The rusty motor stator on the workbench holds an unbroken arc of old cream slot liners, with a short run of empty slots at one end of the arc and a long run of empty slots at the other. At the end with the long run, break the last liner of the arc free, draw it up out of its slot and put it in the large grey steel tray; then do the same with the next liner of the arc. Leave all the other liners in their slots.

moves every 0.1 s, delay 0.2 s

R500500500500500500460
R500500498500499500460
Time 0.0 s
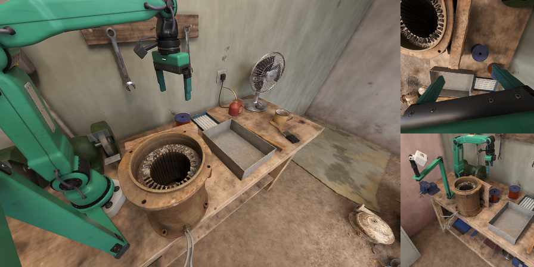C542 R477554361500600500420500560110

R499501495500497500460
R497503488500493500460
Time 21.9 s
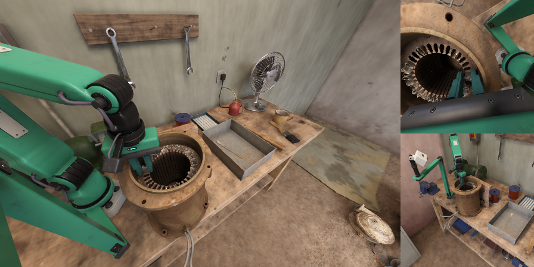C542 R460583303498600500405499469018

R500495500
hold
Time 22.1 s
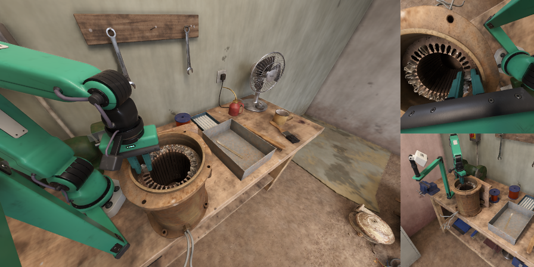C542 R460582303499600500405499469018

hold
hold
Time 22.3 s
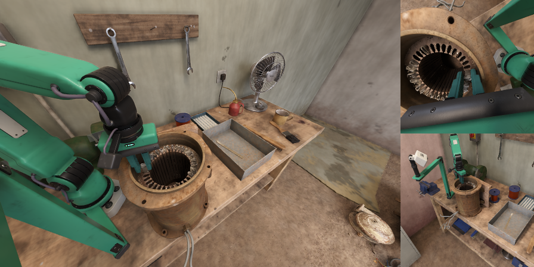C542 R460581303499600500405499469018

R501494500500500499504
R501487500
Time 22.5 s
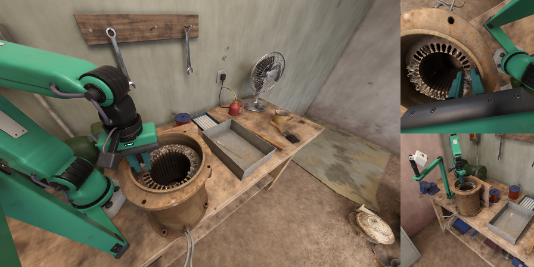C542 R460580303499600500405499469018

R501473500
R500460500
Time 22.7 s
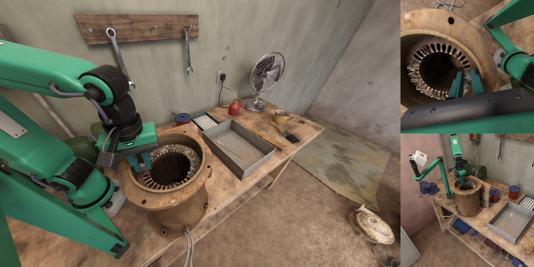C542 R460580303499600500405499469018

R500447500
R500438500
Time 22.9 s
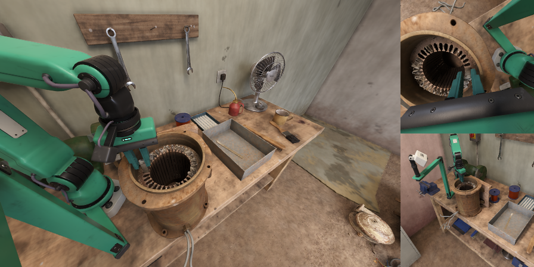C542 R460575303499600500405499469018

R500433500
R500432500
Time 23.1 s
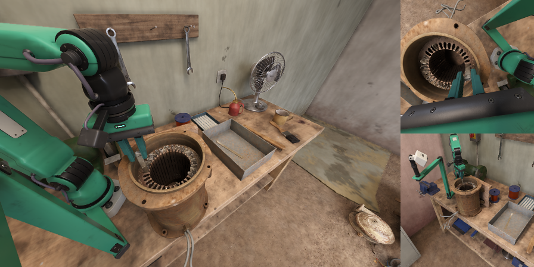C542 R460566303500600500405500469018

R501432500
R502434501
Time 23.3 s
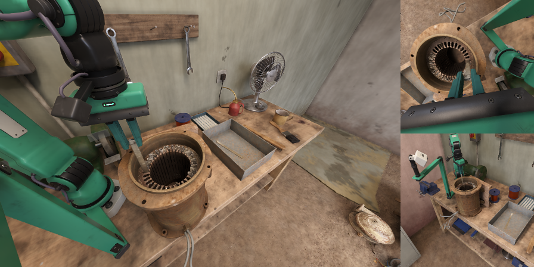C542 R460555303500600500405500469018

R509442505500499499500
R517453510500498498500
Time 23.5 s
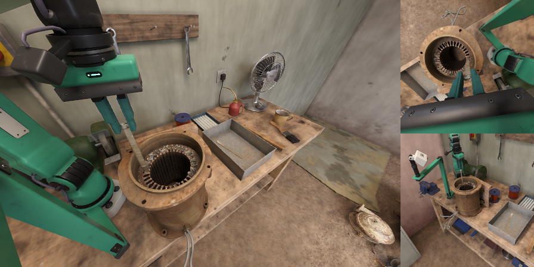C542 R460543303500600500405500469018

R531469518500497496500
R543483525500496494500
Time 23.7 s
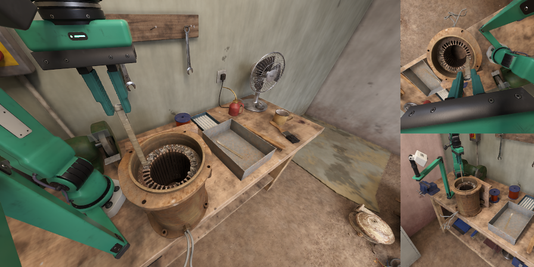C542 R462533304501600500405501469018

R553495531500496492500
R559501534501495491500
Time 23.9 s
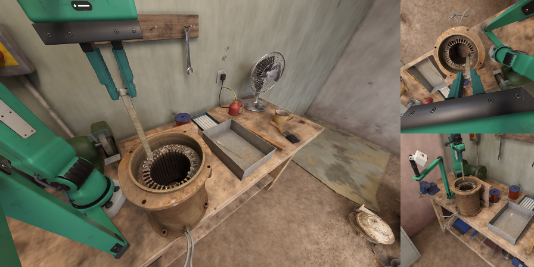C542 R467528306503600500406503467018

R561504536501495491500
R562505537501495491500
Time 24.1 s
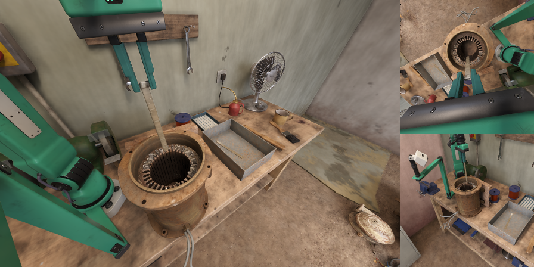C542 R476527311508600500407507465018

R562505538502495491500
R562504538502495491500
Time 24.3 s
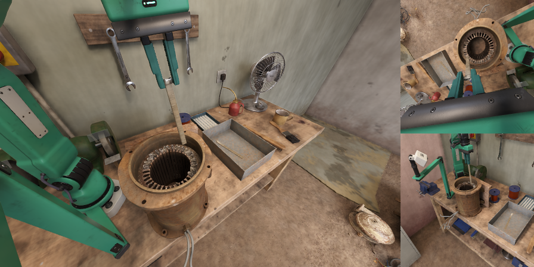C542 R483527316511599501408511463018

R561504537502494491500
R561505537502494491500
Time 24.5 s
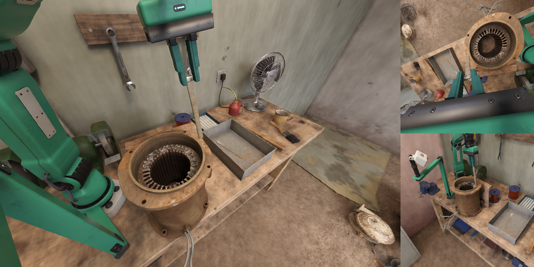C542 R494528322516599502410515460018

R559508536502494491500
R557512535502495492500
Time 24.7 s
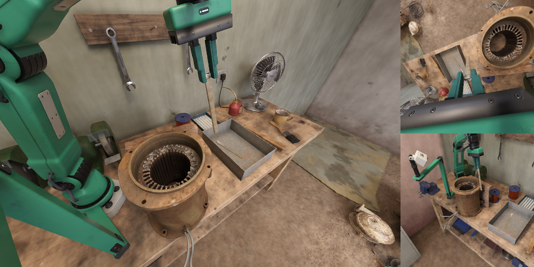C542 R507529329522598504412521457018

R551521532501496495500
R545531528500496498500
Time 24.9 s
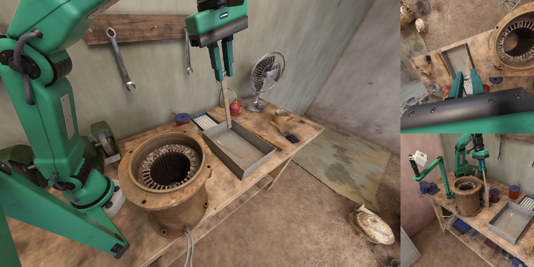C542 R517530335526596506415526454018

R539543524499497501500
R534551522499497503500
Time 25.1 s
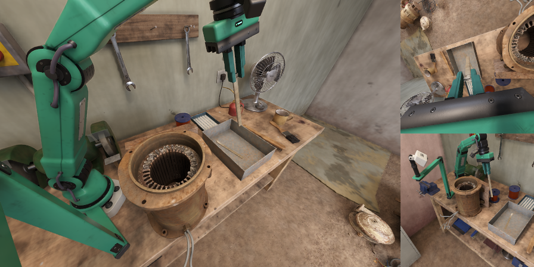C542 R526534340529596507417528452018

R531557520498497504500
R530558519498497505500
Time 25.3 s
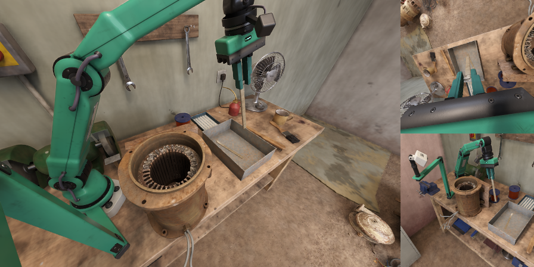C542 R532541344528596507418528450018

R529559518498497505500
R527559517498498505500
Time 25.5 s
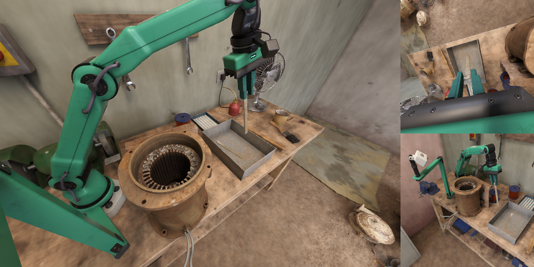C542 R537551347525597507418525449018

R522561514498498506500
R516563511498498507500
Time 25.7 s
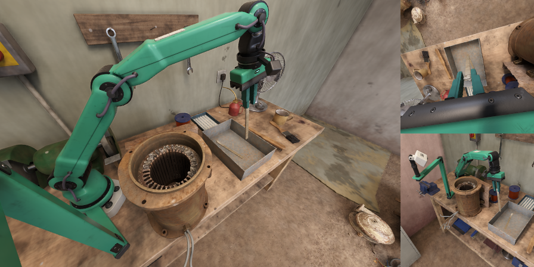C542 R541558349523597506418523447018

R509565506497499509500
R503566503497500510500
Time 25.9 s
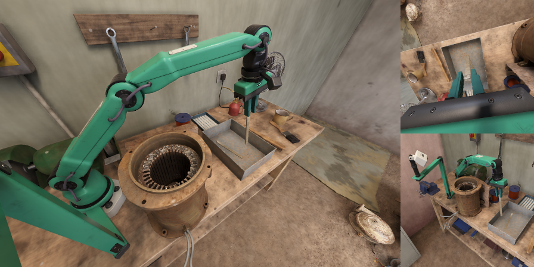C542 R546571352518598505418518446018

R500563501497500510500
R498555500497500509500
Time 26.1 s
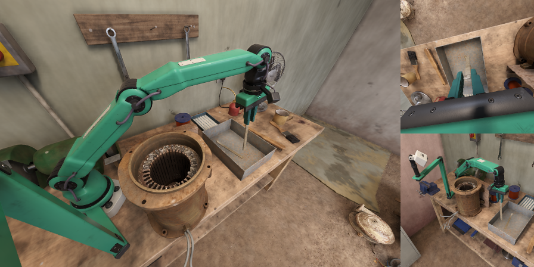C542 R548582353513599504417513445018

R498542499498500506500
R498529499499500504500
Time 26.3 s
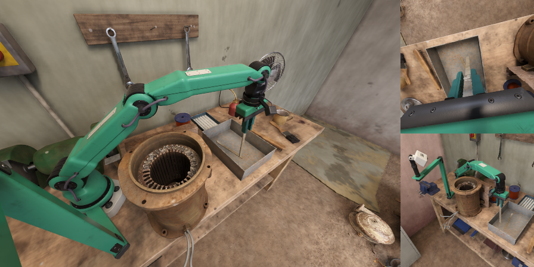C542 R547590353509600502417508445018

R499515499499500502500
hold
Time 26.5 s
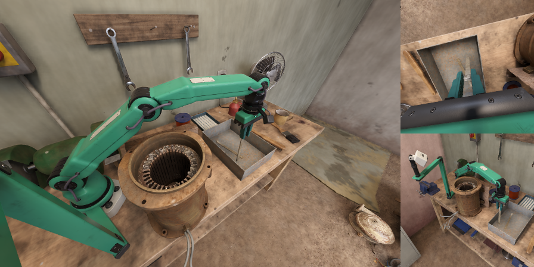C542 R547599353504600501417503445018

hold
R500500500
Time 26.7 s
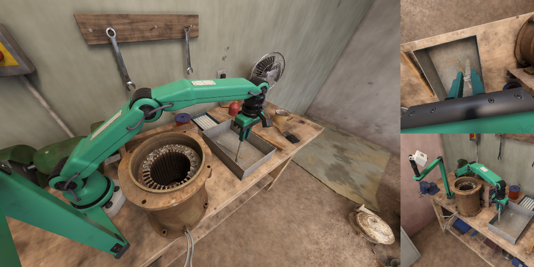C542 R547602353502600501417502445018

R500500500500500500500
hold
R499502501500500500508
R498506503
R495509507
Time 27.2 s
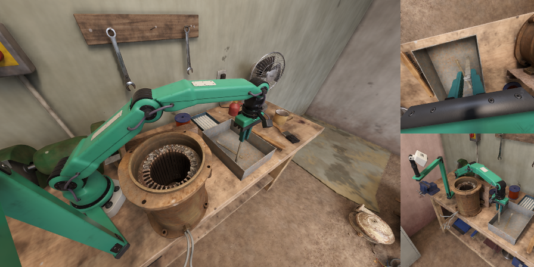C542 R547602353502600501417502445018

R492510512500500500508
R489508517
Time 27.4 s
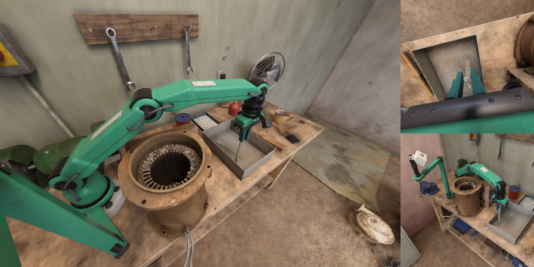C542 R547602353502600501417502445019

R487506521
R483505526
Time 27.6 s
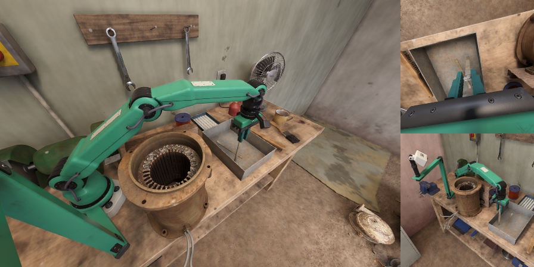C542 R546604355502600501417502445019

R478509534500500501508
R473515540
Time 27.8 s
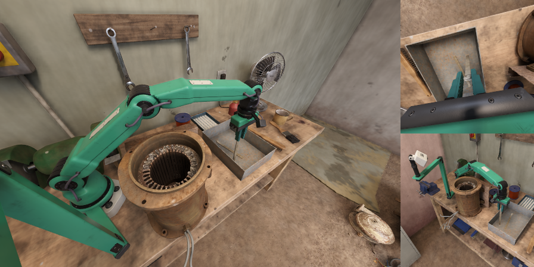C542 R544605358502600501417502445019

R472521542
R472526541
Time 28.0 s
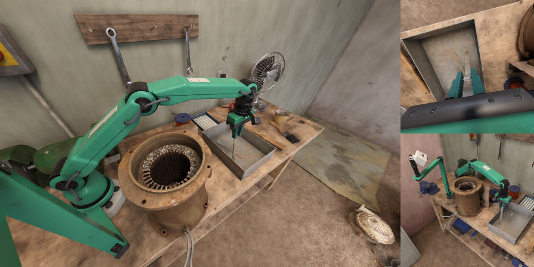C542 R541606363502600501417502445019

R474532539
R476537536500500501500
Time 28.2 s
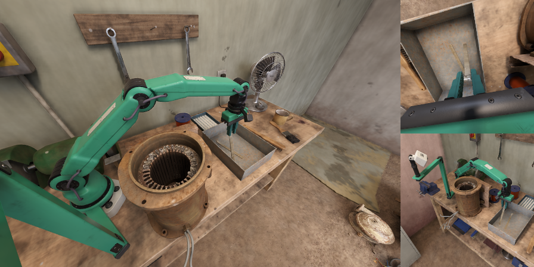C542 R536608371501600501417502445019

R478539534
R480541531
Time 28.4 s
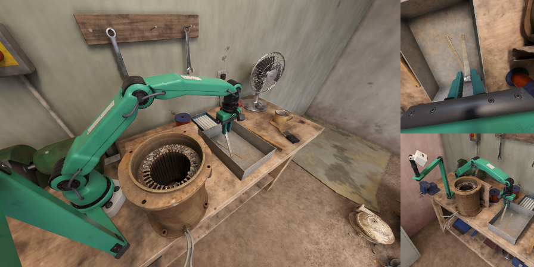C542 R532613377501600501417501445019

R482544527
R485547523500500501500
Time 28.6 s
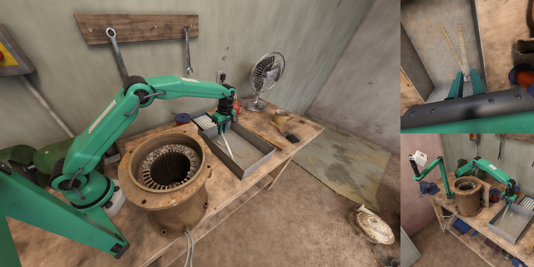C542 R528620383501600500417501445019

R487550518
R491546513
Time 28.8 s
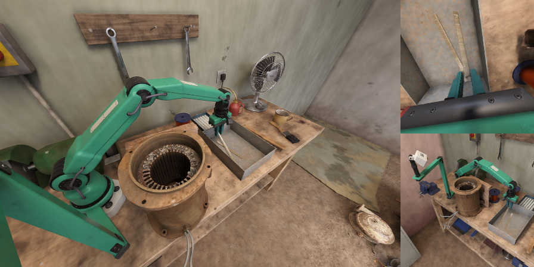C542 R525627388501600500417501445018

R494538509500500500500
R497525505
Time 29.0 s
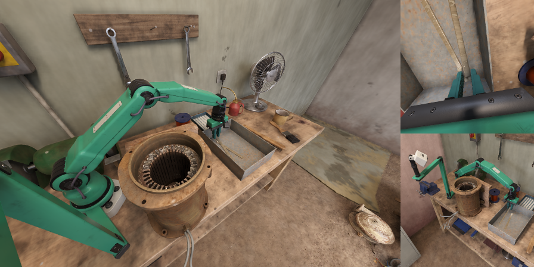C542 R523633391500600500417500445018

R499513502500500500508
hold
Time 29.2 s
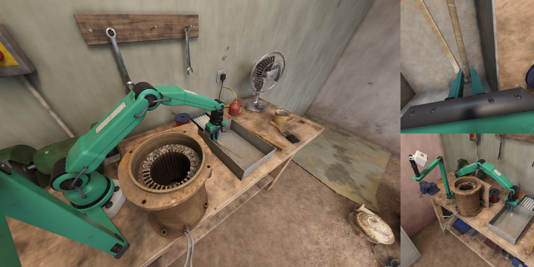C542 R522641393500600500417500445018

R500501500
hold
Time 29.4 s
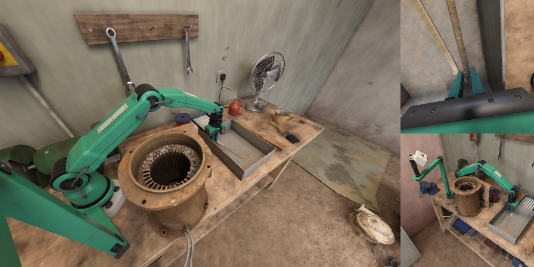C542 R521645394500600500417500445017

hold
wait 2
R500500500500500500515
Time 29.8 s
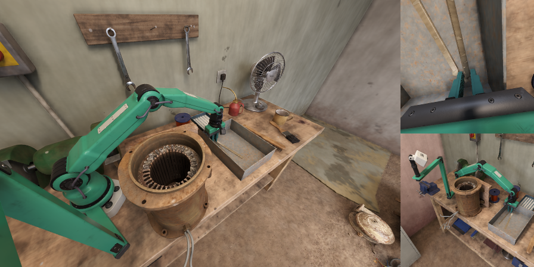C542 R521646394500600500417500445017

hold
hold
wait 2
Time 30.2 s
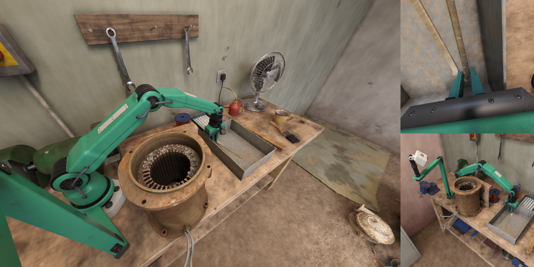C542 R521646394500600500417500445017

hold
R500497500
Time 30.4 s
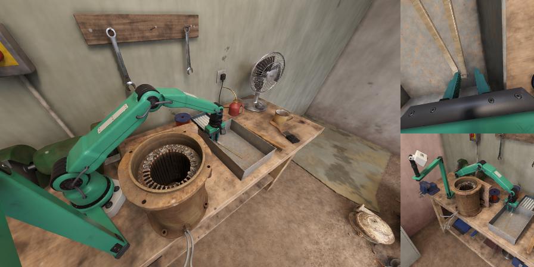C542 R521646394500600500417500445032

R500492500
R500482500
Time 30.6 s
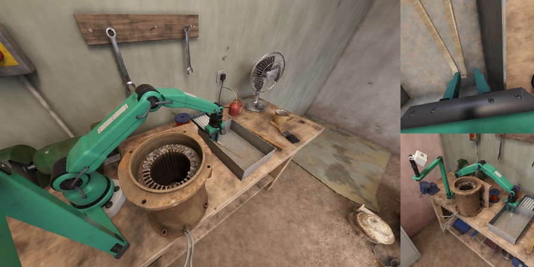C542 R521646394500600500417500445032

R500470500
R500457500
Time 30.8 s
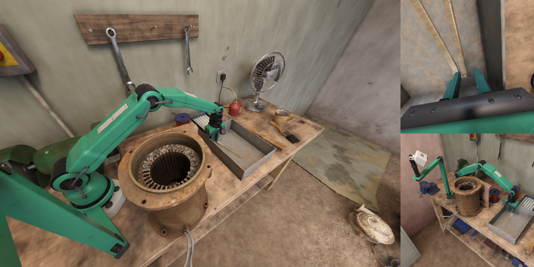C542 R521645394500600500417500445032

R500448500
R500444500
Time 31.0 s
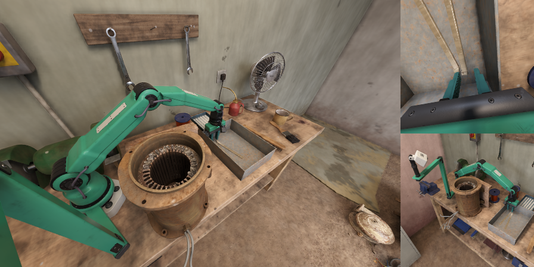C542 R521642394500600500417500445032

R500446500
R500456500
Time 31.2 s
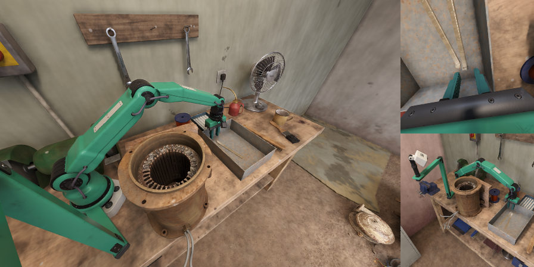C542 R521632394500600500417500445032

R500468500
R500481500
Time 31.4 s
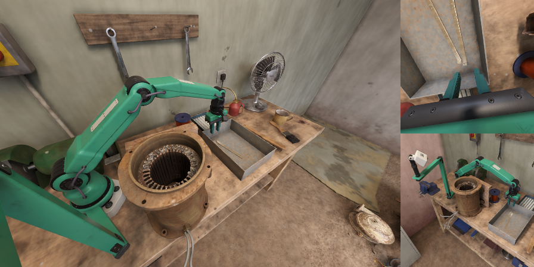C542 R521623394500600500417500445032

hold
hold
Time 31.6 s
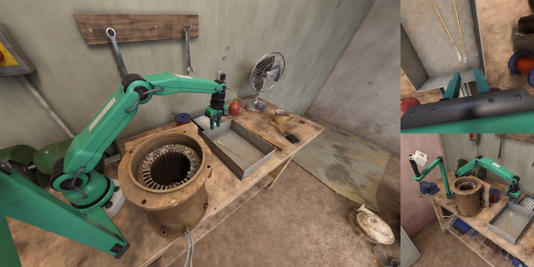C542 R521618394500600500417500445032

hold
hold
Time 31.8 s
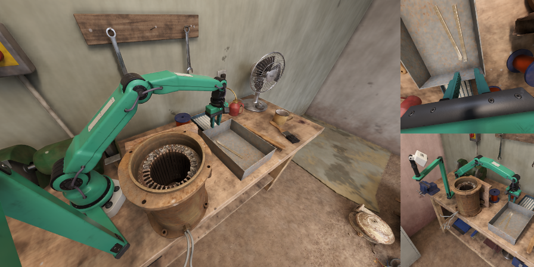C542 R521614394500600500417500445032

R500500500
hold
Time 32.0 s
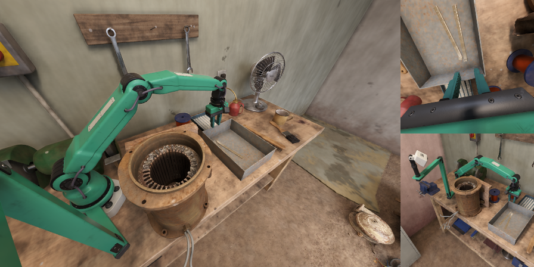C542 R521614394500600500417500445032

hold
hold
